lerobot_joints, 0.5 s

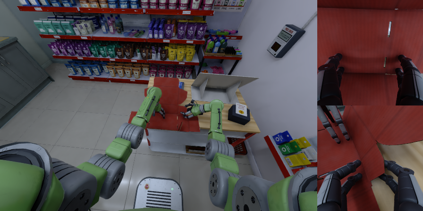R joints 15 16 29 44 75 -99 37, 634 -162 894, 29 64 -71, 91 -41 0, 41, tips 19 -28 147, 18 29 146, -18 28 146, -18 -28 147. L joints -14 21 38 33 36 -111 -41, 595 72 875, 1 0 -100, 1 100 0, 126, tips 19 74 147, 18 -74 147, -18 -74 146, -18 74 147. Torso joints 782. Base. Head 5 52. Camera 107 6 1622, 62 5 -78, 8 -100 0
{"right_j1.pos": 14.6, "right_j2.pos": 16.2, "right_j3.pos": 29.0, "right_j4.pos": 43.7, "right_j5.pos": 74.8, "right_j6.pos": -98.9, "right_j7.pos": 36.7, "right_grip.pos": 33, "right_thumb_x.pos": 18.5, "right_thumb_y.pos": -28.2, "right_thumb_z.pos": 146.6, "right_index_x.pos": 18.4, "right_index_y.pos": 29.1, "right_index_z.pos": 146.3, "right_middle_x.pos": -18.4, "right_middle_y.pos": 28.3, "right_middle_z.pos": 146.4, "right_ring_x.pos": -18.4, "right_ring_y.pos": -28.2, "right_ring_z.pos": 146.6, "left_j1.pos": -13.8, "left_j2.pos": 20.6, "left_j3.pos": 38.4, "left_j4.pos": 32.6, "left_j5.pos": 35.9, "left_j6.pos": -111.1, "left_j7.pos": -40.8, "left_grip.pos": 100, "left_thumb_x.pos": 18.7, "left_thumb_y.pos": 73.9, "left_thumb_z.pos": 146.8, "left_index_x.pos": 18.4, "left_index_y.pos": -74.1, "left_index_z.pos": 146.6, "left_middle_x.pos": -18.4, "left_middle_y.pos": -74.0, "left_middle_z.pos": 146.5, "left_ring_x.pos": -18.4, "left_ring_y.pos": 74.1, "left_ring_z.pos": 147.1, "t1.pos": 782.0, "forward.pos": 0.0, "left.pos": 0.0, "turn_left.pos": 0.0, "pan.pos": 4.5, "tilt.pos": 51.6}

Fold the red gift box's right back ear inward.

{"right_j1.pos": 13.6, "right_j2.pos": 14.2, "right_j3.pos": 34.2, "right_j4.pos": 42.8, "right_j5.pos": 83.0, "right_j6.pos": -117.7, "right_j7.pos": 35.3, "right_grip.pos": 32, "right_thumb_x.pos": 18.3, "right_thumb_y.pos": -28.7, "right_thumb_z.pos": 146.9, "right_index_x.pos": 18.4, "right_index_y.pos": 27.6, "right_index_z.pos": 146.7, "right_middle_x.pos": -18.4, "right_middle_y.pos": 28.4, "right_middle_z.pos": 146.0, "right_ring_x.pos": -18.4, "right_ring_y.pos": -28.3, "right_ring_z.pos": 146.2, "left_j1.pos": -13.7, "left_j2.pos": 21.0, "left_j3.pos": 37.3, "left_j4.pos": 32.2, "left_j5.pos": 35.5, "left_j6.pos": -110.0, "left_j7.pos": -41.1, "left_grip.pos": 93, "left_thumb_x.pos": 18.0, "left_thumb_y.pos": 70.2, "left_thumb_z.pos": 147.5, "left_index_x.pos": 18.4, "left_index_y.pos": -72.4, "left_index_z.pos": 147.3, "left_middle_x.pos": -18.4, "left_middle_y.pos": -72.4, "left_middle_z.pos": 146.7, "left_ring_x.pos": -18.4, "left_ring_y.pos": 71.2, "left_ring_z.pos": 147.7, "t1.pos": 781.6, "forward.pos": 0.0, "left.pos": 0.0, "turn_left.pos": 0.0, "pan.pos": 4.5, "tilt.pos": 51.6}
